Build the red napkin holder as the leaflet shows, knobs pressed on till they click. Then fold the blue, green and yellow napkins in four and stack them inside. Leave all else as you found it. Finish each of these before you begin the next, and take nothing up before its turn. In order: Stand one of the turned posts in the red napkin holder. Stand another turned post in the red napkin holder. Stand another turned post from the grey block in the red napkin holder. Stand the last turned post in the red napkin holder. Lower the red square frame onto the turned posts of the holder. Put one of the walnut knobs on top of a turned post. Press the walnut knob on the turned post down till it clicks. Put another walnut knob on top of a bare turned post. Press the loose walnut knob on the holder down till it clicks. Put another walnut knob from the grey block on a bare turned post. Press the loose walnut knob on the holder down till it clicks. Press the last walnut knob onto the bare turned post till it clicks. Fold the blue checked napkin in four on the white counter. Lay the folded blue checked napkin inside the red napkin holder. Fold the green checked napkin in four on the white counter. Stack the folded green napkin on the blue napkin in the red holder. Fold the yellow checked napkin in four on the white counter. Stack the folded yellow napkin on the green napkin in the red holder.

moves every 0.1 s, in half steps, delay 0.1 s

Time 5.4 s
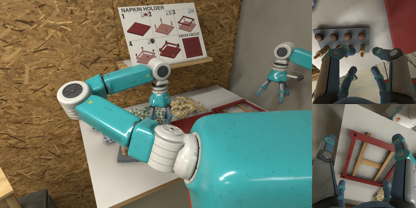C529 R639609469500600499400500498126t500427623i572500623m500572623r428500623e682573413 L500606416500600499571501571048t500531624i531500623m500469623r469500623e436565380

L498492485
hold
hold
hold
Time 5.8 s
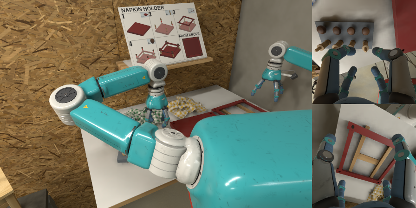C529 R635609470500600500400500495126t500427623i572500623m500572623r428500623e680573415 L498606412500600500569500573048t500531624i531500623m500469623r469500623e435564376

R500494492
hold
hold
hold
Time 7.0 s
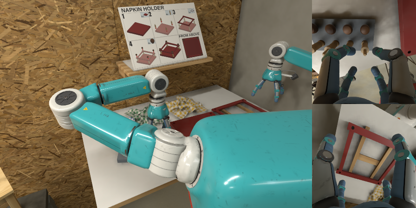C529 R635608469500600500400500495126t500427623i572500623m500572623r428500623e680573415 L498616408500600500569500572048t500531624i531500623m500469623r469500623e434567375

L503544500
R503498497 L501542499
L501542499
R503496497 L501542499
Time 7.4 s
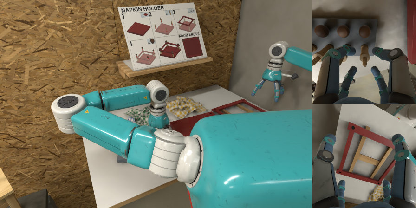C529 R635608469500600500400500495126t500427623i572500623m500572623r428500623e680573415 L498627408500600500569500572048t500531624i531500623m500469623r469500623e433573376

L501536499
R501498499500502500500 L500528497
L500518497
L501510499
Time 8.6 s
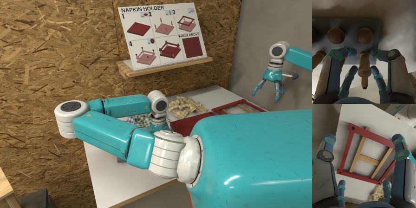C529 R636608469500600500400500496126t500427623i572500623m500572623r428500623e681573415 L498635408500600500569500572038t500525624i527500623m500473623r473500623e433577376

Lt500494500i495500500m500505500r505500500
Lt500494500i495500500m500505500r505500500
Lt500494500i494500500m500506500r506500500
Lt500494500i494500500m500506500r506500500
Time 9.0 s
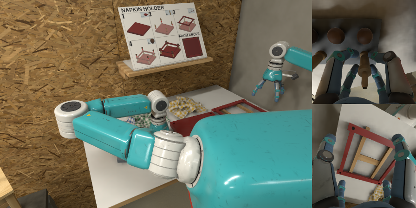C529 R636608469500600500400500496126t500427623i572500623m500572623r428500623e681573415 L498635408500600500569500572026t500518624i521500623m500479623r479500623e433577376

Lt500494500i494500500m500506500r506500500
Lt500494500i494500500m500506500r506500500
Lt500499500i494500500m500501500r504500500
Li494500500m500501499r501500499
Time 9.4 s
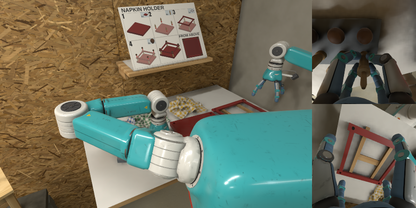C529 R636608469500600500400500496126t500427623i572500623m500572623r428500623e681573415 L498635408500600500569500572018t500514624i516500624m500482624r483500624e433577376

Lt500496498i498500499m500504498r504500498
Lt500480489i477500485m500526485r525500485
Lt500469477i462500466m500541467r541500466
Lt500470477i462500466m500540466r540500466
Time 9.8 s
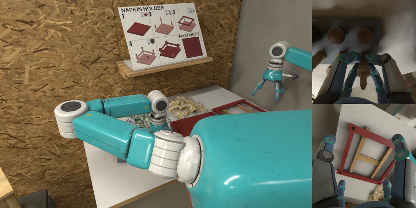C529 R636608469500600500400500496126t500427623i572500623m500572623r428500623e681573415 L498635408500600500569500572015t500512623i513500623m500484623r484500623e433577376

hold
Lt500471478i464500468r539500467
hold
hold
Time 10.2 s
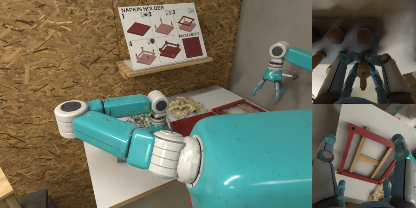C529 R636608469500600500400500496126t500427623i572500623m500572623r428500623e681573415 L498635408500600500569500572014t500512623i513500623m500484623r485500623e433577376

L500494497
L500488497
L500484500
L500480500
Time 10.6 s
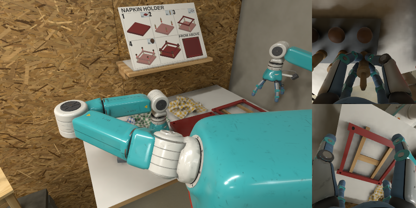C529 R636608469500600500400500496126t500427623i572500623m500572623r428500623e681573415 L498634408500600500569500572014t500512623i513500623m500484623r485500623e433577376

L500478500
L500478497500502500500
L500482497
L499488499
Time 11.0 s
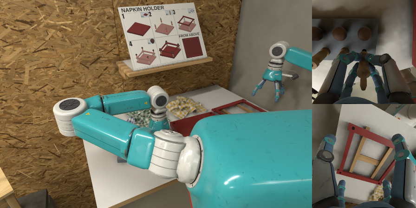C529 R636608469500600500400500496126t500427623i572500623m500572623r428500623e681573415 L498630408500600500570500572014t500512623i513500623m500484623r485500623e433575376

L500492500
hold
hold
hold
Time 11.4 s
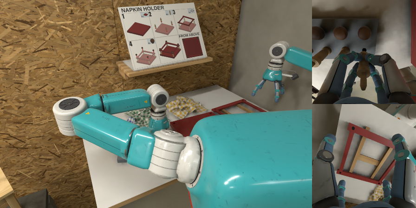C529 R636608469500600500400500496126t500427623i572500623m500572623r428500623e681573415 L498629408500600500570500572014t500512623i513500623m500484623r485500623e434574376

L500492497
L500482497
L500468500
L501458501
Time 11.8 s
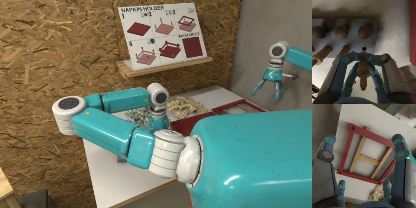C529 R636608469500600500400500496126t500427623i572500623m500572623r428500623e681573415 L498625408500600500570500572014t500512623i513500623m500484623r485500623e434573376

L509456508e509478511
L519458518
L534466531
L546478542
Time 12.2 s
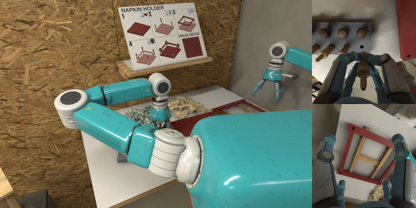C529 R636608469500600500400500496126t500427623i572500623m500572623r428500623e681573415 L501618411500600500570500572014t500512623i513500623m500484623r485500623e435570378

L554488550
L560494556
L563496558
L562496557
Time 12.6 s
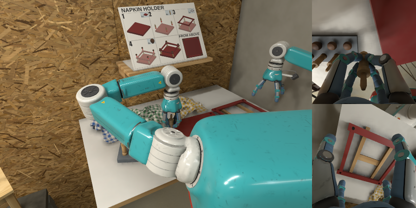C529 R636608469500600500400500496126t500427623i572500623m500572623r428500623e681573415 L514616423500600500570500572014t500512623i513500623m500484623r485500623e446572393

L562496557
L562496557
L563496558
L563498555
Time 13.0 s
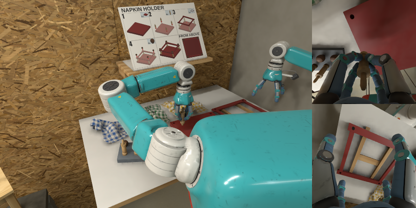C529 R636608469500600500400500496126t500427623i572500623m500572623r428500623e681573415 L529615437500600499570500572014t500512623i513500623m500484623r485500623e464574408

L563500555
L563500555
L562500557
L563502555t500472479i464499467m499539467
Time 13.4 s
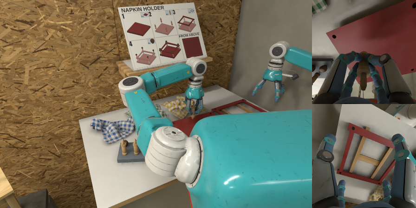C529 R636608469500600500400500496126t500427623i572500623m500572623r428500623e681573415 L543616450500600499570501572014t500512623i513500623m500484623r485500623e480574416

L563502555t500470477i462499464m499541464r540499464
L563502555m499541464
L563502555501498499500t500467473i460499458m499543458r543499458
L563502555t500465468i458500451m499545451r545500451
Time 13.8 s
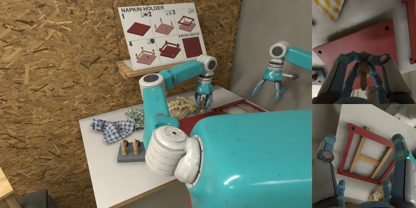C529 R636608469500600500400500496126t500427623i572500623m500572623r428500623e681573415 L555616461500600499570500572014t500512623i513500622m500484623r485500623e494574419

L554500550t500464466i457500448m499546447r545500448
L544500541i457500449m499546448
L531500528m499546448
L519498518t500468473i460499458m499544457r543499457
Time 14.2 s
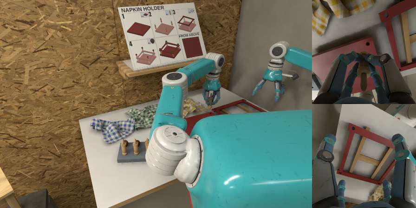C529 R636608469500600500400500496126t500427623i572500623m500572623r428500623e681573415 L567617472500600499569500572014t500512623i512500622m500484623r485500623e519573418

Lt499472479i464499468m499539467r539499467
L501496501i464499468m499539467r538499467
Li464499468m499539467r539499467
Li464499468m499539467r539499467
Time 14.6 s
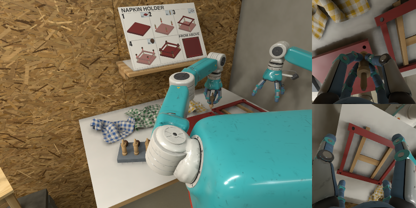C529 R636608469500600500400500496126t500427623i572500623m500572623r428500623e681573415 L568617473500600500569500572014t500512623i513500622m500484623r485500623e522572418

L500498497i464499468m499539467r539499467
L500502497i464499468m499539467r539499467
L500508497i464499468m499539467r539499467
L501516496i464499468m499539467r539499467
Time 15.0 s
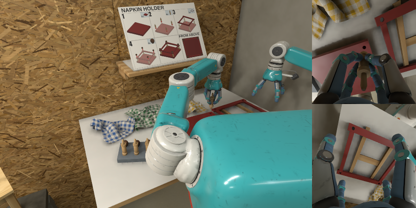C529 R636608469500600500400500496126t500427623i572500623m500572623r428500623e681573415 L568618473501600500569500572014t500512623i513500622m500484623r485500623e521573418

L500520494501500501500i464499468m498539467r539499467
L500518494t499472479i464499468m498539467r539499467
L501512496t499472479i464499468m498539467r539499467
Lt499472479i464499468m498539467r539499467
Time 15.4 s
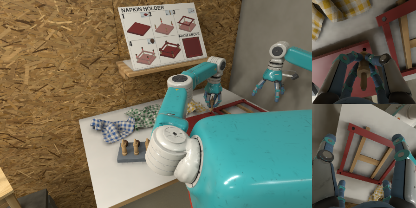C529 R636608469500600500400500496126t500427623i572500623m500572623r428500623e681573415 L568623472500600501569500572014t500512623i513500622m500484623r485500623e520575418

Lt499472479i464499468m498539467r539499467
Lt499472479i464499468m498539467r539499467
Li464499468m498539467r539499467
Li464499468m498539467r539499467
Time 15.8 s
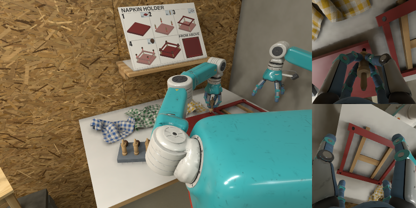C529 R636608469500600500400500496126t500427623i572500623m500572623r428500623e681573415 L568623472500600501569500572014t500512623i513500622m500484623r485500623e520575418

L500500497i464499468m498539467r539499467
L500504497i464499468m498539467r539499467
L499508499i464499468m498539467r539499467
L501508499i464499468m498539467r539499467
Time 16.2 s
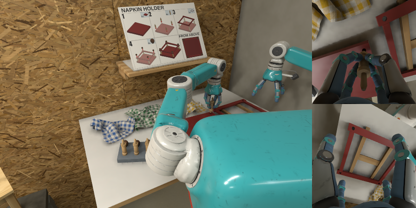C529 R636608469500600500400500496126t500427623i572500623m500572623r428500623e681573415 L568624472500600501569500572014t500512623i513500622m500484623r485500623e520576418

L501506499i464499468m498539467r539499467
L500506497i464499468m498539467r539499467
L499506499t499472480i464499468m498539467r539499467
L500506497t499472480i464499468m498539467r539499467
